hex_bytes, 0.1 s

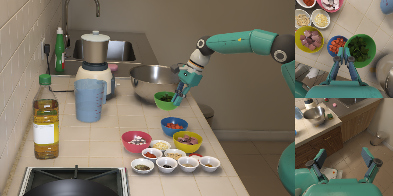R 768 388 1756, -77 52 37, 45 3 90, 96. L 152 561 1367, -37 93 -6, -54 -16 82, 3. Camera 696, 3 38 93, 100 -8 0

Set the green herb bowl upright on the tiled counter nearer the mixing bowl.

8008008008008008000006F384E82A8078027ECFF9
